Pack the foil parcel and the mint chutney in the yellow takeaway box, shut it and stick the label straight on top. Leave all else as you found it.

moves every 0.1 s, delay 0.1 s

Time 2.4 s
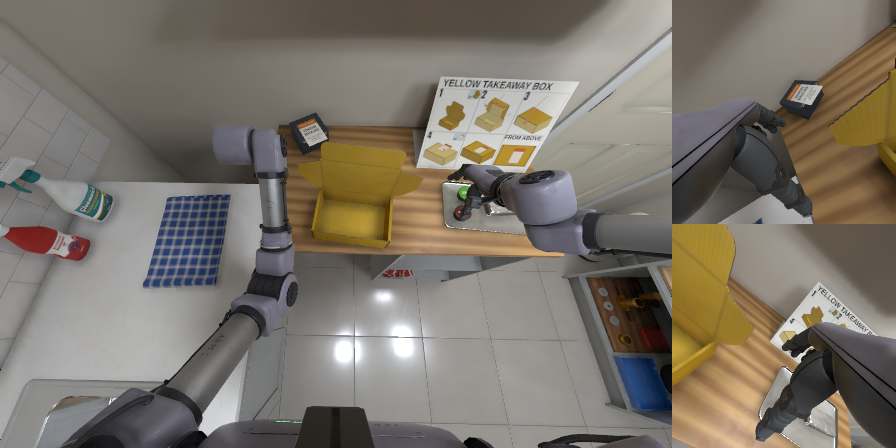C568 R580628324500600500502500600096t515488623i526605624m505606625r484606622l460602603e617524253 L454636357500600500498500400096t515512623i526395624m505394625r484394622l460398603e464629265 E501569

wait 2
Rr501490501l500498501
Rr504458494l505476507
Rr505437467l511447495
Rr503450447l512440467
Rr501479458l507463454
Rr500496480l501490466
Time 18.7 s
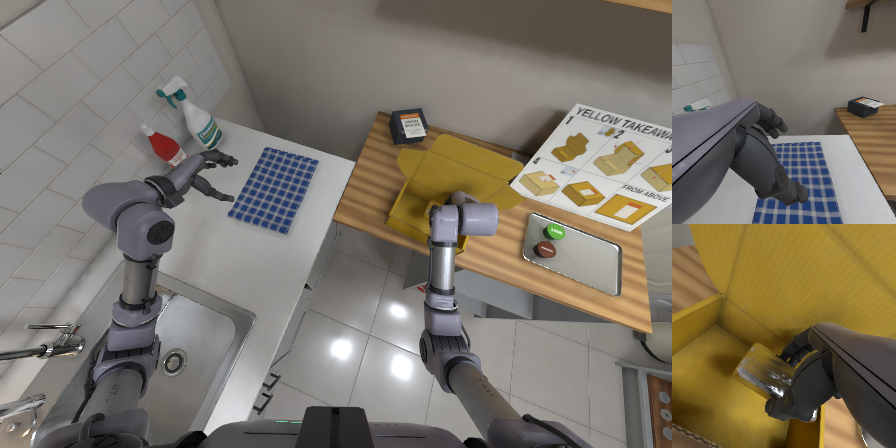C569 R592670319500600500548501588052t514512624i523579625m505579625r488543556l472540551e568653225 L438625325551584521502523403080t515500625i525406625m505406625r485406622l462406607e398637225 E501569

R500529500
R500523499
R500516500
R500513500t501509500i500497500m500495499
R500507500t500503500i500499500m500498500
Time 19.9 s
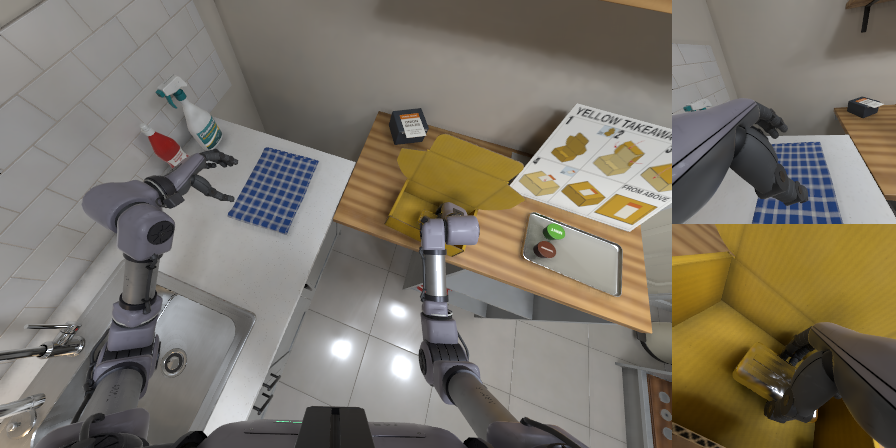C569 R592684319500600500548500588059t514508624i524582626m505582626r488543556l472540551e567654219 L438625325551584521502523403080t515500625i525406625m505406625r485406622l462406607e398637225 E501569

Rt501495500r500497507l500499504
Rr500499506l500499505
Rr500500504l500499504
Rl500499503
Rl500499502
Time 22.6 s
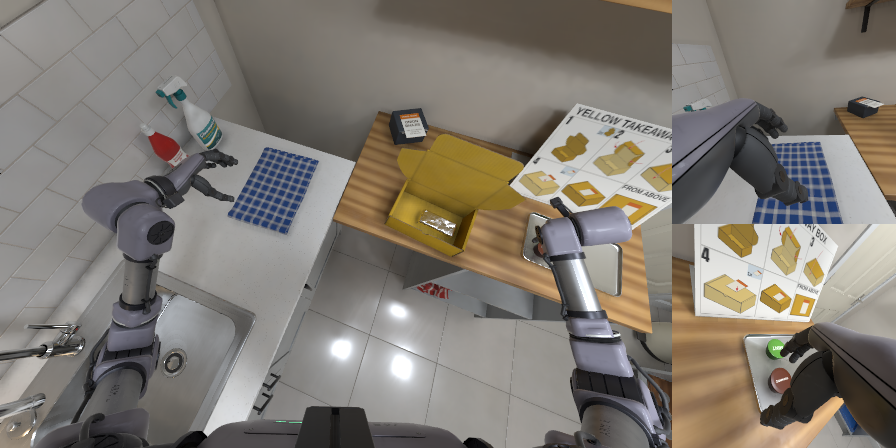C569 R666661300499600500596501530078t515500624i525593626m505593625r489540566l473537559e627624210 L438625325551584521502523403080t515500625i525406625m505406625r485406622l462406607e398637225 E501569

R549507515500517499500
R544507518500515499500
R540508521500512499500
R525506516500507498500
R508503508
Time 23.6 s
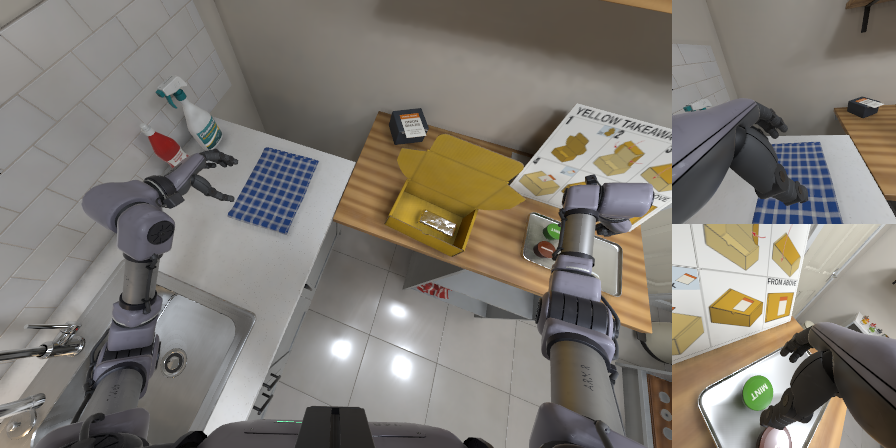C569 R692664309500600500600500502080t515499624i525594626m505594625r489540566l473537559e617620243 L438625325551584521502523403080t515500625i525406625m505406625r485406622l462406607e398637225 E501569

R497537502
R497541501
R498535501
R500525500
R500516501
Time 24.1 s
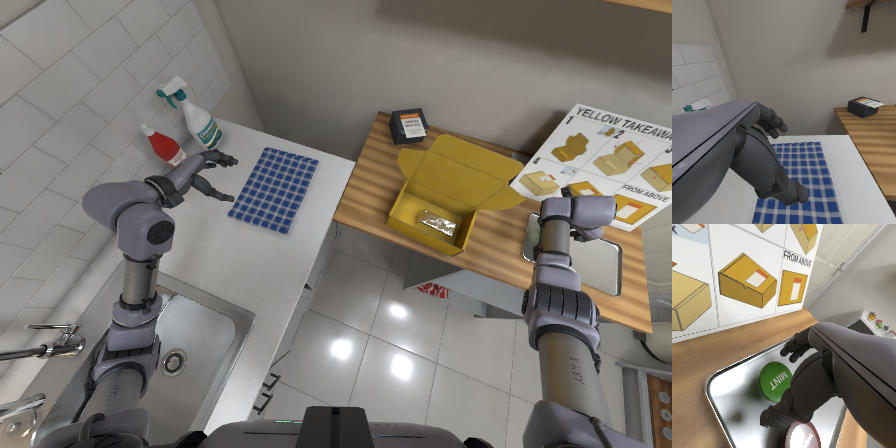C569 R691681310500600500600500502080t515499624i525594626m505594625r489540566l473537559e613622247 L438625325551584521502523403080t515500625i525406625m505406625r485406622l462406607e398637225 E501569

R500508500
hold
R500501500499500500500
Rt500501500i500499500m500498500
Rt500505500i500496500m500495500
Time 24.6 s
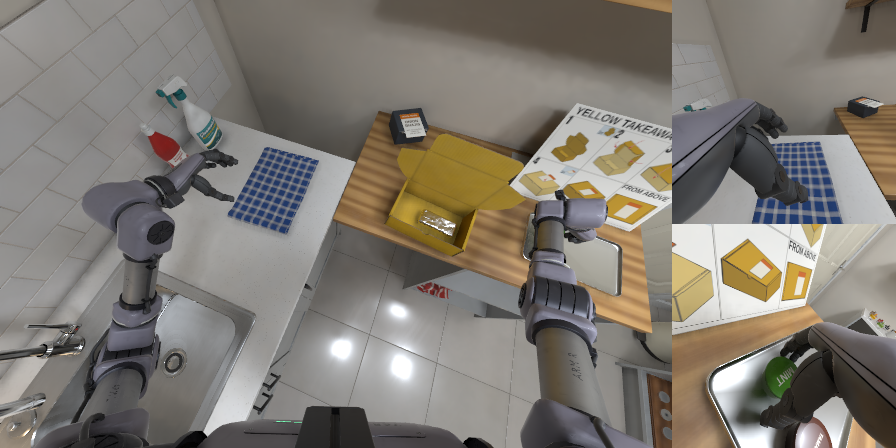C569 R691684310500600500600500502080t515499624i525594626m505594625r489540566l473537559e611620250 L438625325551584521502523403080t515500625i525406625m505406625r485406622l462406607e398637225 E501569

R500500499
Rt500505500i500496500m500495500
Rt500504500i500496500m500495500
Rt500504500i500496500m500495500
Rt500504500i500496500m500495500
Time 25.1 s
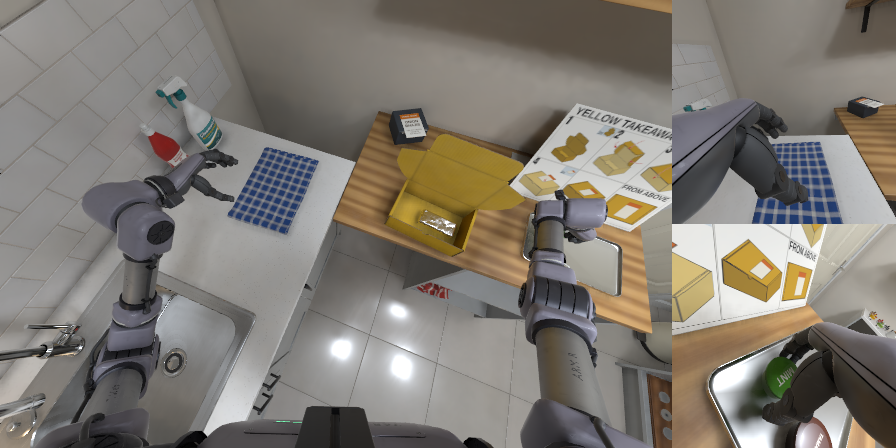C569 R691684310500600500600500502066t515506624i524588626m505586626r489540566l473537559e611620250 L438625325551584521502523403080t515500625i525406625m505406625r485406622l462406607e398637225 E501569

Rt500504500i500496500m500495500
Rt500504500i500496500m500495500
Rt500504500i500495500m500495500
Rt500504500i500495500m500495500
Rt500504500i500495500m500495500
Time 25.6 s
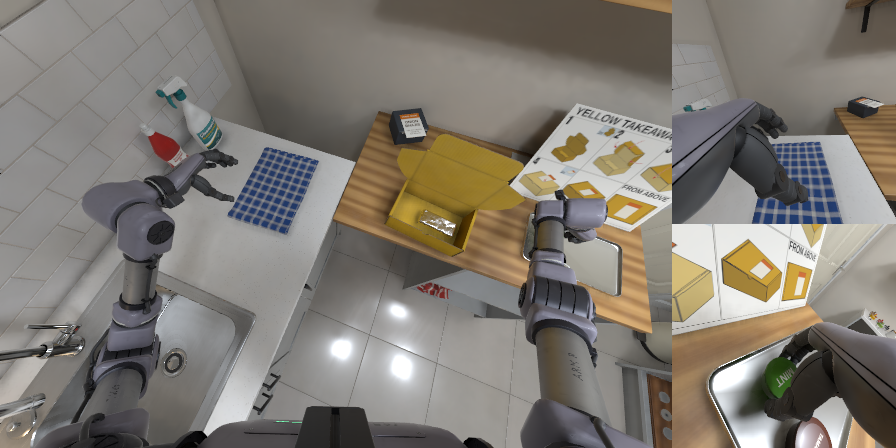C569 R691684310500600500600500502053t515512624i524581626m505579626r489540566l473537559e611620250 L438625325551584521502523403080t515500625i525406625m505406625r485406622l462406607e398637225 E501569

Rt500504500i500495500m500498500
Rt500499500i500495500m500500499
Rt500502500i500499500m500498499
Rt500507499i500498499m500496499r500500499l500500499
Rt501511499i500497499m500495499r500500497l500500497
hold
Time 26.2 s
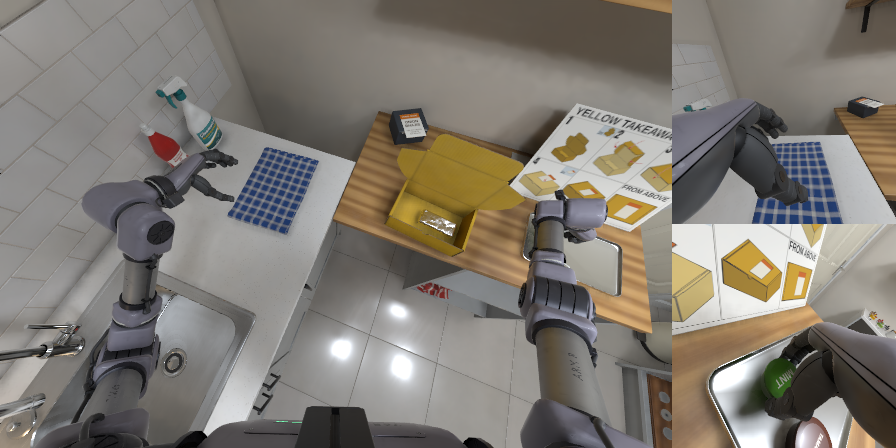C569 R691684310500600500600500502049t515513624i523577625m505576625r489540565l473537559e611620250 L438625325551584521502523403080t515500625i525406625m505406625r485406622l462406607e398637225 E501569

Ri500495500m500494499r500500497l500500497
Rr500500497l500500498
Rl500500498
R500497500m500495499r500500497l500500498
R500486500
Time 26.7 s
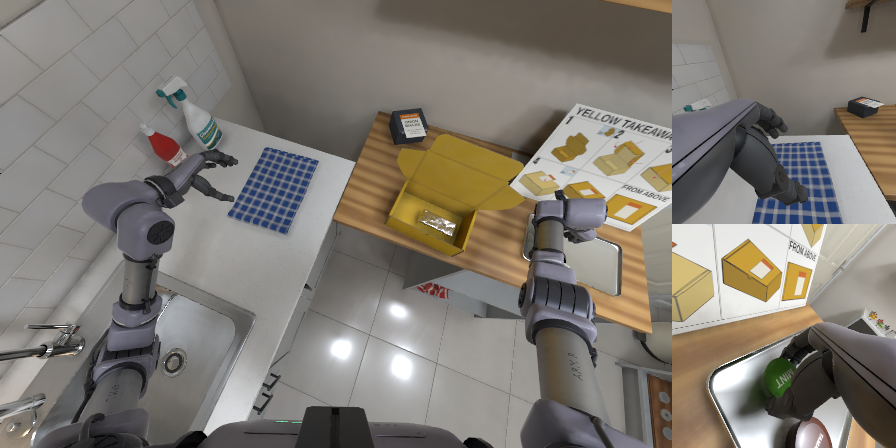C569 R691684310500600500600500502048t515513624i523577626m505576625r489540561l473538555e611620250 L438625325551584521502523403080t515500625i525406625m505406625r485406622l462406607e398637225 E501569

R499474498500499500500i500496499r500501497l500501498
R496467491500495500500
R492467484500490500500
R484470481500486500500t500509499r500501498l500501499
R474474484500484501500
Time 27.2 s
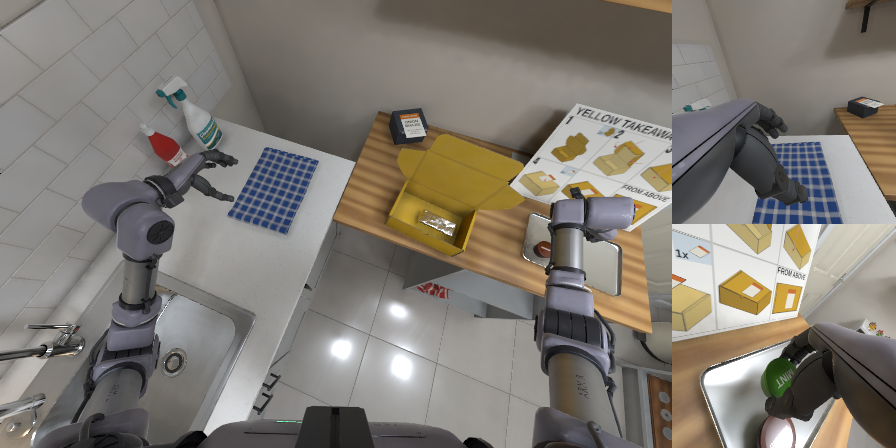C569 R688670305501600500599499512048t515513624i523577625m505576625r488541557l473538552e618625235 L438625325551584521502523403080t515500625i525406625m505406625r485406622l462406607e398637225 E501569

R463477487500482501500
R457481490500482502500r500501500l500501499
R453486493499483502500
R451488495499484502500
R448490497500485502500
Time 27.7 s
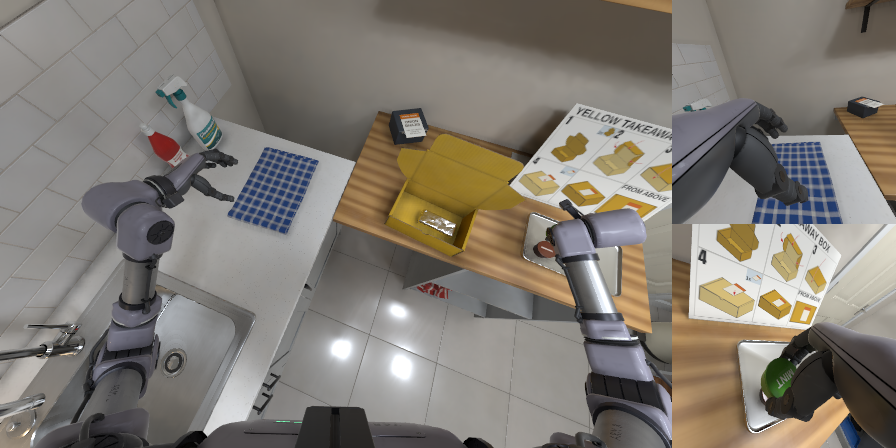C569 R667659300501600500591499543048t515513624i523576625m505576625r488543556l472540551e630620209 L438625325551583521502523403080t515500625i525406625m505406625r485406622l462406607e398637225 E501569

R449491498500486501500
R450493500500486501500
R449494502500486501500
R449495504499487501500
R448496505500487501500
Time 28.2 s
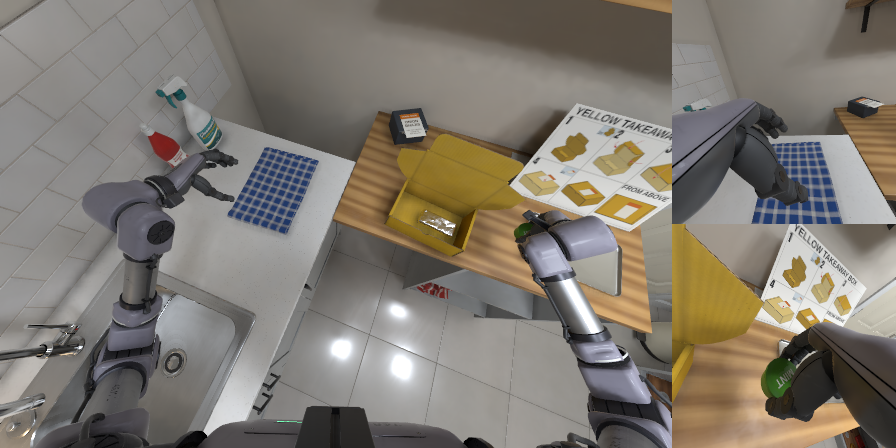C569 R639655299501600500576499565048t515513624i523576625m505576625r488543556l472540551e629621202 L438625325551584521502523403080t515500625i525406625m505406625r485406622l462406607e398637225 E501569

R448497506500487501500
R449498507500487501500
R450499510500487501500
R449500511499487500500
R449501512499487500500
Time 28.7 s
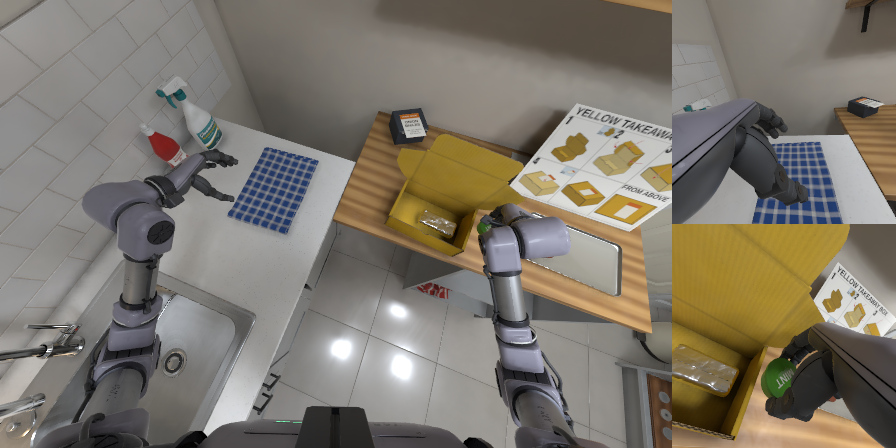C569 R611654303500600500558500581048t515513624i523576625m505576625r488543556l472540551e604644210 L438625325551584521502523403080t515500625i525406625m505406625r485406622l462406607e398637225 E501569

R450502514500486500500
R452503517500485500500
R453504521500484500500
R457505525500484500500
R461507529500484500500
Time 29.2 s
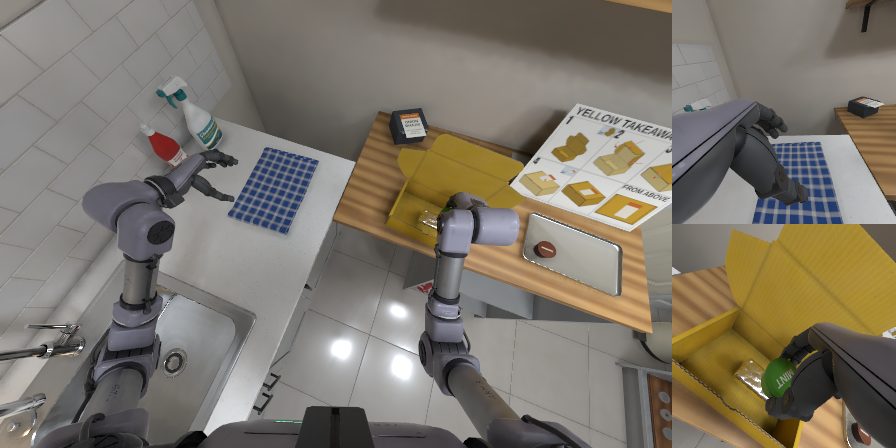C569 R585655313500600500534500594048t515513624i523576625m505576625r488543556l472540551e567653224 L438625325551584521502523403080t515500625i525406625m505406625r485406622l462406607e398637225 E501569

R467509534500486501500
R474511540500489501500
R484508533500494500500
R494503514
R500501502
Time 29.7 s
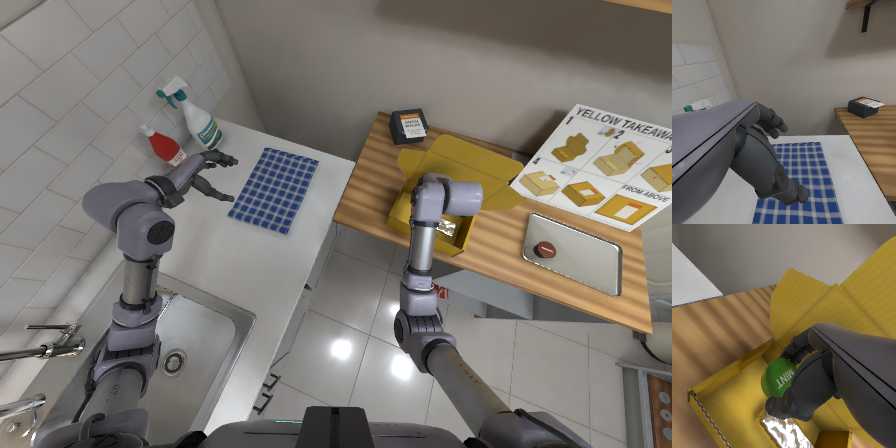C569 R571660330500600499515501599048t515513624i523576625m505576625r488543556l472540551e553649237 L438625325551584521502523403080t515500625i525406625m505406625r485406622l462406607e398637225 E501569

hold
hold
hold
R500519501501500500500
R500537502
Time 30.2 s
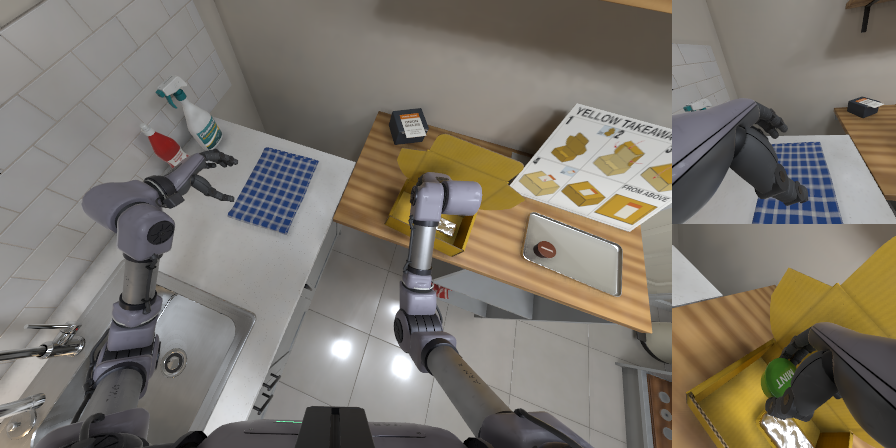C569 R571660330500600500515500599048t515513624i523576625m505576625r488543556l472540551e553649237 L438625325551584521502523403080t515500625i525406625m505406625r485406622l462406607e398637225 E501569

R500542500
R501538501
R501532501t502509499
R500523499
R500516500
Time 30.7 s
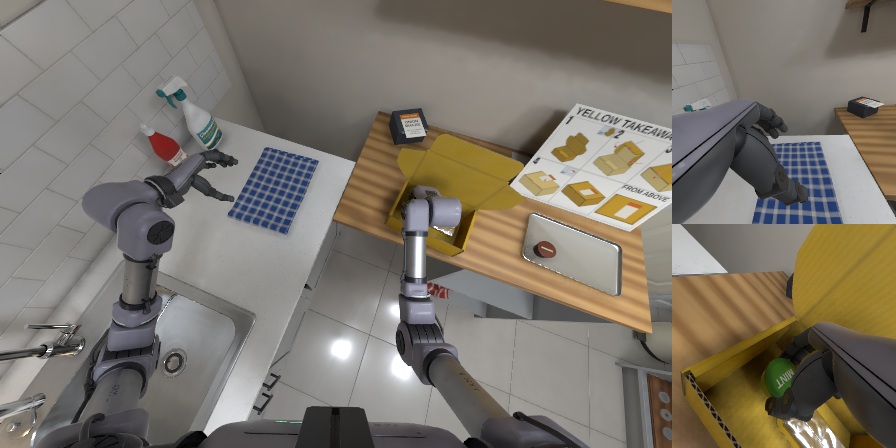C569 R571680331500600500515500599048t515513624i523577625m505576625r488543556l472540551e554652230 L438625325551584521502523403080t515500625i525406625m505406625r485406622l462406607e398637225 E501569

R500512500t500507500i500497500m500496499
R500507500t500502500i500499500m500499500
Rt499500500i500501500m500501500
Rt500499500
Ri500501500m500501500
Rt500499500i500501500m500501500
Rt500497500i500503500m500503500
Rt500494500i501507500m500508500r500499503l500499502
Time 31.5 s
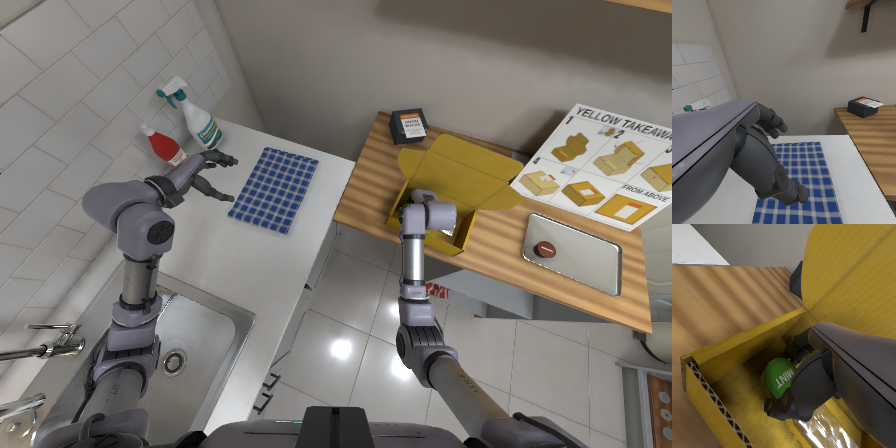C569 R571685331500600500515500599052t516511624i523578625m505578625r488543556l472540551e554652229 L438625325551584521502523403080t515500625i525406625m505406625r485406622l462406607e398637225 E501569

Rt500492500i501510500m500511500r500499505l501498505
Rt500493500i501509500m500510500r500499505l501498506
Rr500499505l500499505
Ri500503500r500499504l500500504
Rr500499504
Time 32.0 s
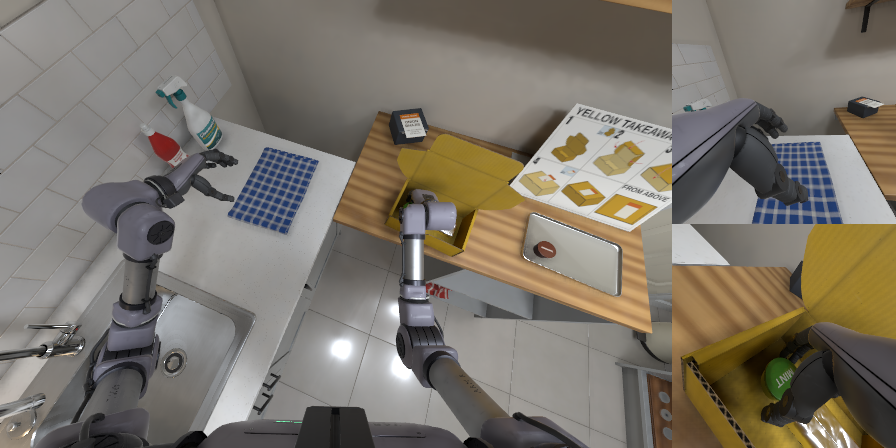C569 R571685331500600500515500599072t515503624i524590625m505590625r488542562l473538557e554652229 L438625325551584521502523403080t515500625i525406625m505406625r485406622l462406607e398637225 E501569

hold
Rt500501500
hold
hold
R500480500
R500460500
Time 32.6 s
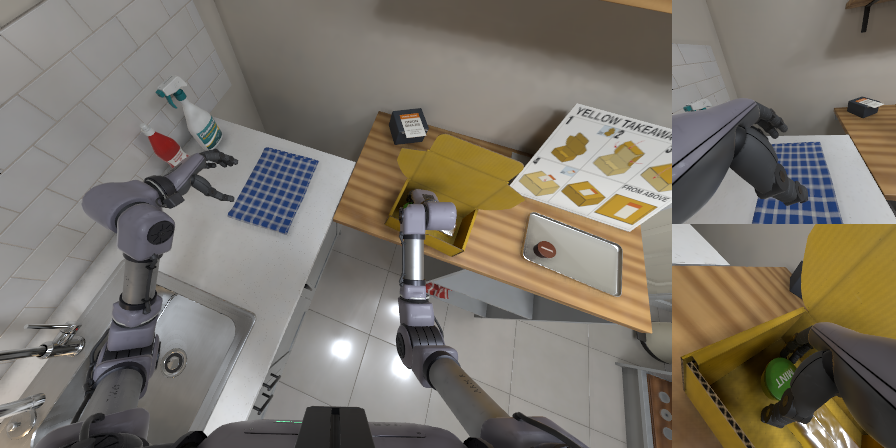C569 R571684331500600500515500599073t515503624i525591625m505591625r489541566l473538559e554652229 L438625325551584521502523403080t515500625i525406625m505406625r485406622l462406607e398637225 E501569

R500451501
R500452499500500501500t500499500m500501500
R500456493502498505500
R500459488505497510500i500501500m500501500
R502464486506496513500m500501500
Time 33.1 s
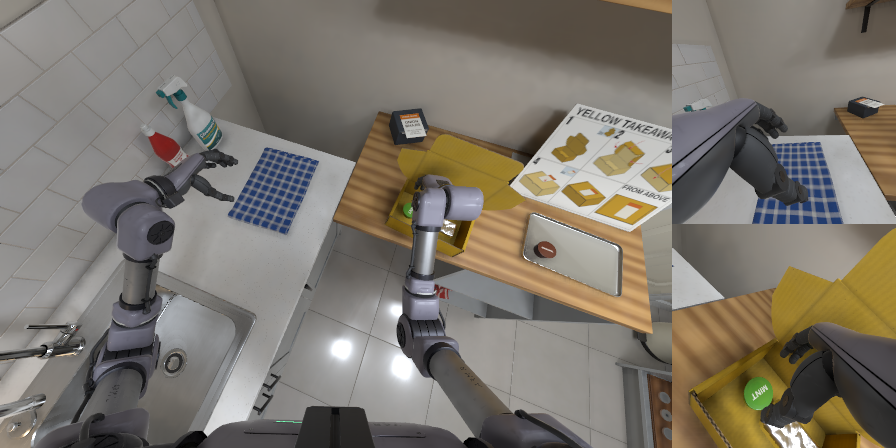C569 R571659329495600503514497599074t515502624i525591625m505591625r489541566l473538559e554650234 L438625325551584521502523403080t515500625i525406625m505406625r485406622l462406607e398637225 E501569

R503465486507496515500t500499500i500501500m500501500
R505465487508496515500i500501500m500501500
R505465488508496515500t500499500i500501500m500501500
R506466491507495515500t500499500i500501500m500501500
R507466493507495515500t500498500i500501500m500501500
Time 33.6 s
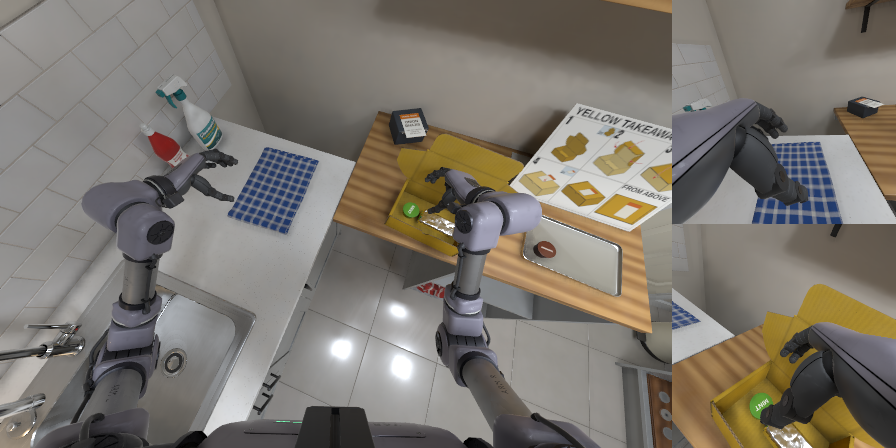C569 R572640323470594516509486599077t515501624i525593625m505593625r489541566l473538559e577651229 L438625325551584521502523403080t515500625i525406625m505406625r485406622l462406607e398637225 E501569

R508466496507496515500i500501500m500501500
R508468499507496514500i500501500m500501500
R505479500504498509500
hold
hold
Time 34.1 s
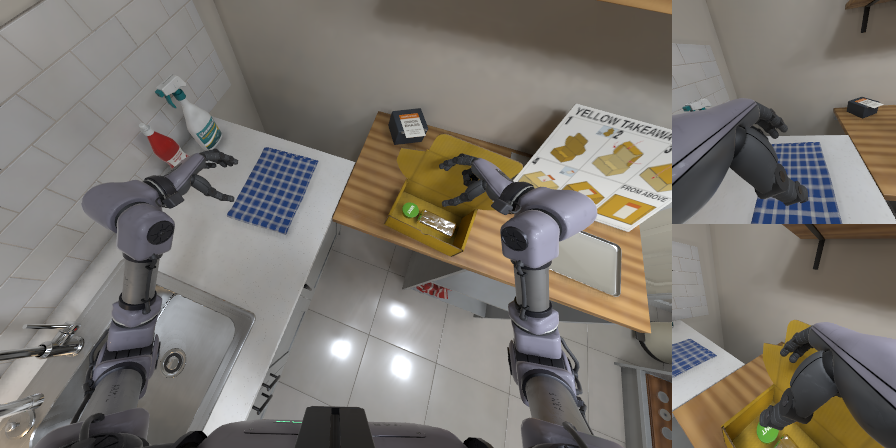C569 R575625321451584522506478597080t515499624i525594625m505594625r489541566l473538559e609639220 L438625325551583521502523403080t515500625i525406625m505406625r485406622l462406607e398637225 E501569

hold
hold
hold
Ri500501500
Rt500498500i500504500m500502500r500499505l500499501
Rt500493500i501508500m500506500r500500524l501497515
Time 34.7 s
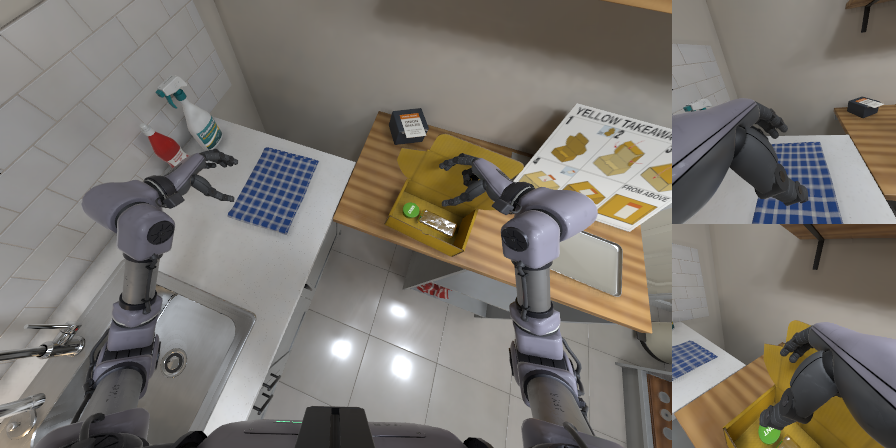C569 R575626321450584523507478597081t515499624i525595625m505594625r489540567l473538560e610638220 L438625325551584521502523403080t515500625i525406625m505406625r485406622l462406607e398637225 E501569

Rt500490499i501508500m500510500r499526550l499510539
Rt500492499m500510500r496554549l492543546
Ri500503499r495563528l487563527
Ri500502499l490548506
Rt500499500r499516498l495525494
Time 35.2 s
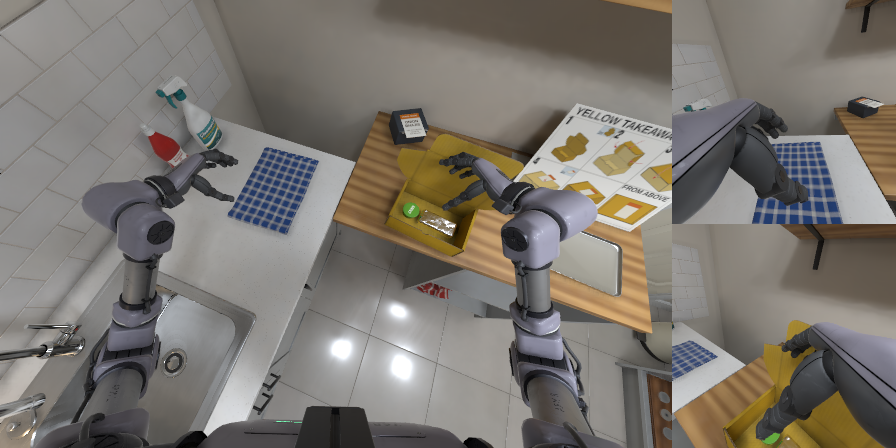C569 R575626321450584523507478597096t515489623i526604625m505606625r485596624l464587609e610638220 L438625325551584521502523403080t515500625i525406625m505406625r485406622l462406607e398637225 E501569

Rr499505499l498509496
hold
B499499494
B496499481
B492498466
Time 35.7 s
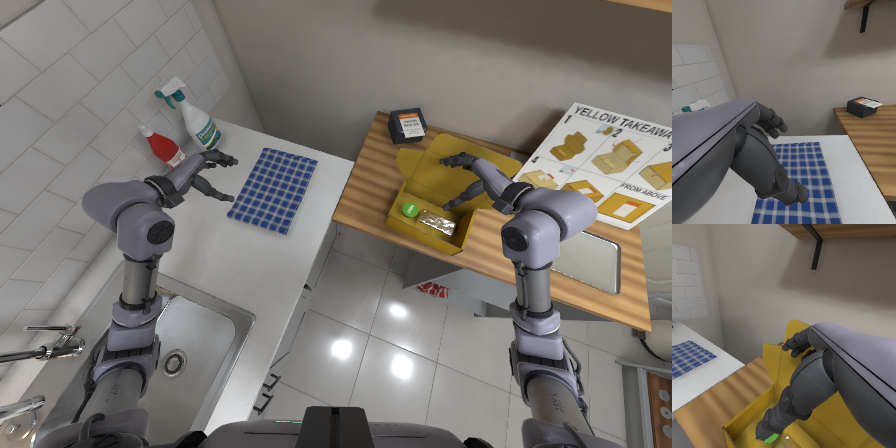C569 R576625321450584523507478597096t515488623i526605624m505606625r484606622l461601604e610638220 L439625325551584520502523403080t515500625i525406625m505406625r485406622l462406607e398637225 E501569

B488497453
B486496442
B484496434
B484496431
B483496429
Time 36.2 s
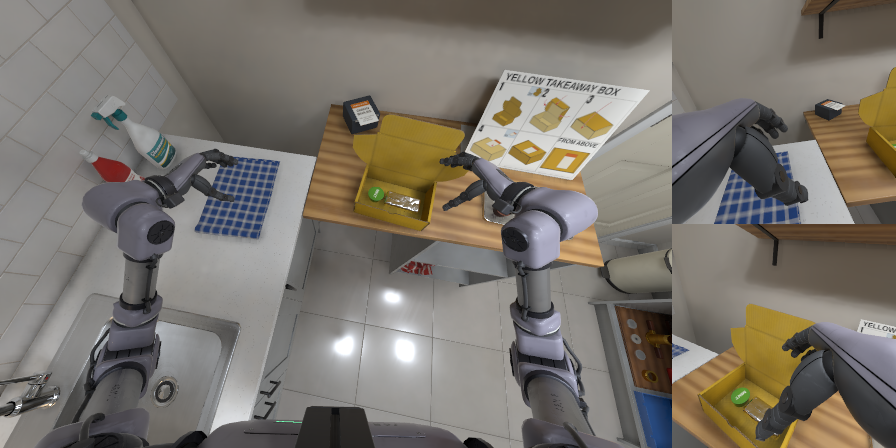C569 R576620319451584524509478597096t515488623i526605624m505606625r484606622l461601604e607633220 L439620326551584519500523403080t515500625i525406625m505406625r485406622l462406607e395632225 E501569

B484496433
B485497438
B488497447
B491497460
B494498474
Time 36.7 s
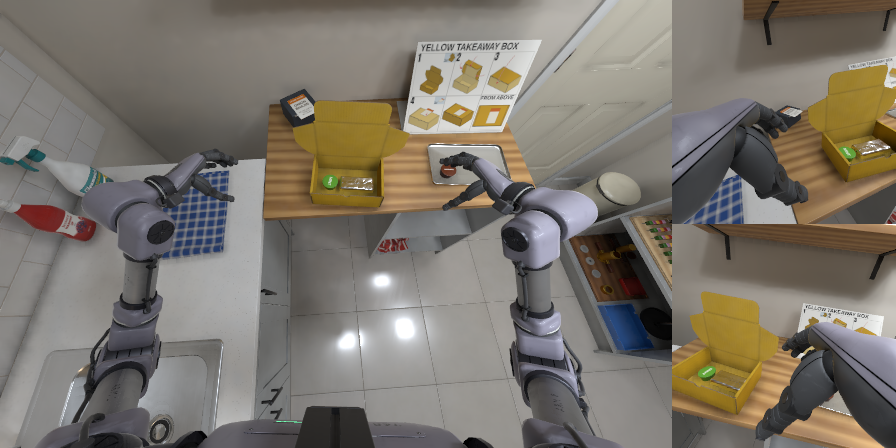C569 R573625320450584523508478597096t515488623i526605624m505606625r484606622l461601604e607637220 L437624325551584520501522403080t515500625i525406625m505406625r485406622l462406607e395636224 E501569

B497499488
hold
hold
hold
hold
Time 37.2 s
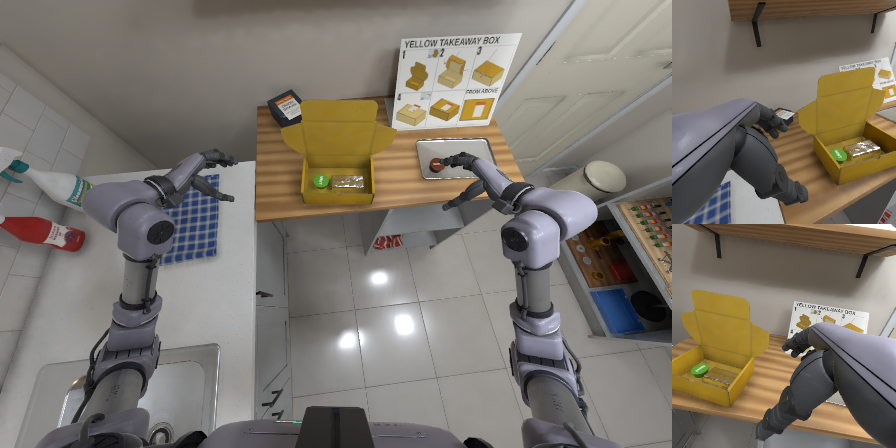C569 R565621327450584522506478597096t515488623i526605624m505606625r484606622l461601604e600633225 L428620330551584521503523403080t515500625i525406625m505406625r485406622l462406607e388633229 E501569

hold
E500493
E498472
E497446
E496430
E496435
E498458
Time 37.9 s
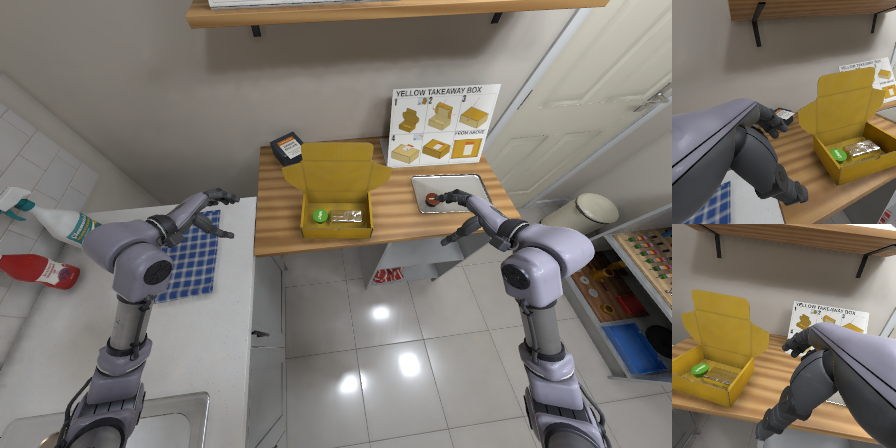C561 R572624327450584522506478597096t515488623i526605624m505606625r484606622l460601604e608637226 L435624329551584521504523403080t515500625i525406625m505406625r485406622l462406607e396636228 E500558

hold
hold
hold
hold
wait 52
R492502521500501499500t500505501i499495501m500498500r500498500l500498501 L508501521500499501500t500499500i500503500m500502500r500502500l500502501
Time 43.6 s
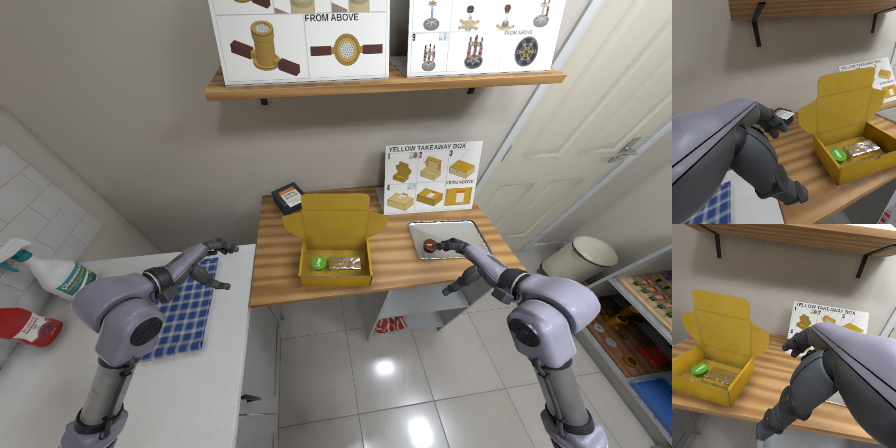C550 R569628320450584521504478597096t515488623i526605624m505606625r484606622l461601604e606641220 L432628320550584522505523403080t515500625i525406625m505406625r485406622l462406607e394640219 E500550

R483503542500502499500t500507501i499493501m500495500r500495500l501496502 L516503542500498501500t500496500i499505500m500505500r500505500l501504502
R477500554t500508501i499492501m500492500r501492500l501496502 L522500553500498501500i499505500m500505500
R477502550499501498500t500507500i499493500m500490500r501490499l501496502 L522501549500498502500t500495500i499505500m500506500r501506500l501505501
R477504548499502498500t500508500i499492500m500489500r501490500l501495502 L522503547500498502500t500496500i499505500m500505500r500505500l501507501
R477502550500502498500m500489500r501490500l501494502 L521502548500498502500t500495500i499506500m500506500r501506500l501506500
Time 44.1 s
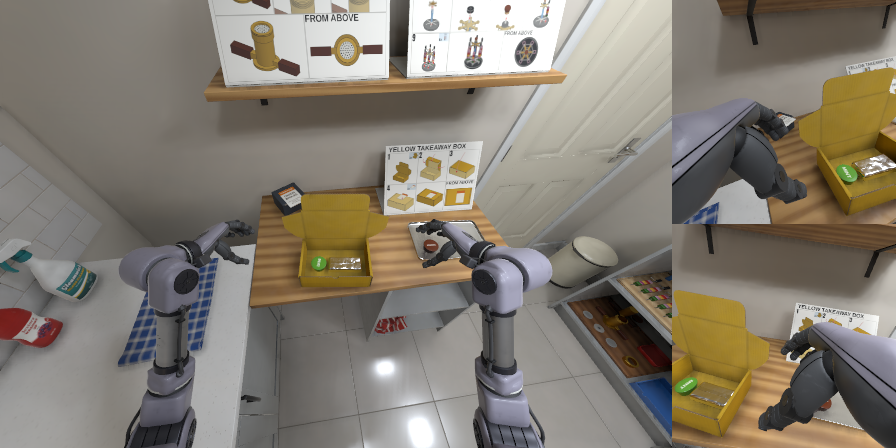C550 R560629340451585522506478597085t515497624i525596625m505598625r485597622l462595607e577645242 L440629340549584523507522403070t515496625i524412625m505411625r485411622l463411609e424645241 E500550

R477503550500502498500t500507500i499493500m500489500r501490500l502492502 L522503549500498502500t500493500i499505500m500505500r500505500l501505500
R477505549500503498500t500508500i499492500m500489500r501489500l502492501 L522505549500497502500t500490500i499506500m500506500r501506500l501505500
R476509548500503498500t500510500i499490500m500489500r501489500l502491500 L523509547500497502500t500489500i499508500m500508500r501508500l501505500
R476512544501503498500t500511500i499490500m500489500r501489500l502491500 L522511543500497502500t500490500i500505500m500506500r501506500l501505500
R485509526t500511500i499489500m500495500r500495500l501495500 L514508526t500497500i500505500m500505500r500505500l501504500
